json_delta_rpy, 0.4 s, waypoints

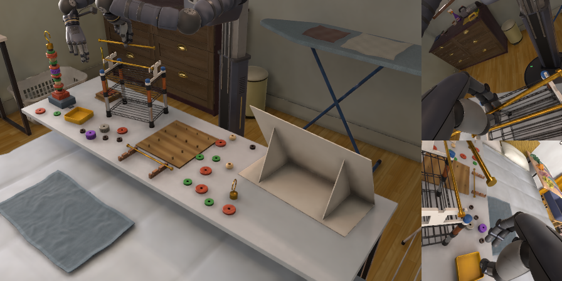R 660 -61 275, 0 0 -100, 17 98 0, 27, tips 15 26 124, 24 68 125, 6 68 125, -10 40 66, -21 39 60. L 517 87 357, 0 0 -100, 74 67 0, 3, tips 15 -37 124, 24 -55 125, 6 -56 125, -10 -42 58, -22 -41 53. Base. Camera 1143 1618 982, -47 -68 -57, -83 56 0

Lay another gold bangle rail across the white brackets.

{"right": {"position": {"x": 0.4, "y": 0.6, "z": 0.0}, "thumb": {"thumb_x": 0.2, "thumb_y": 0.7, "thumb_z": 0.0}, "index": {"index_x": 0.0, "index_y": 0.1, "index_z": 0.0}, "middle": {"middle_x": 0.0, "middle_y": -0.4, "middle_z": 0.0}, "ring": {"ring_x": 0.0, "ring_y": 0.0, "ring_z": -0.2}, "little": {"little_x": -0.5, "little_y": 0.0, "little_z": -0.1}}, "left": {"position": {"x": -19.3, "y": -16.8, "z": -25.6}, "rotation": {"roll": -0.3, "pitch": 0.2, "yaw": -9.3}, "grip": 0.00, "thumb": {"thumb_x": 0.0, "thumb_y": -5.9, "thumb_z": -2.1}, "index": {"index_x": -0.7, "index_y": 3.3, "index_z": -1.1}, "middle": {"middle_x": -0.2, "middle_y": 2.9, "middle_z": -1.2}, "ring": {"ring_x": -0.2, "ring_y": -0.2, "ring_z": -0.1}, "little": {"little_x": 0.7, "little_y": -0.2, "little_z": 0.5}}}
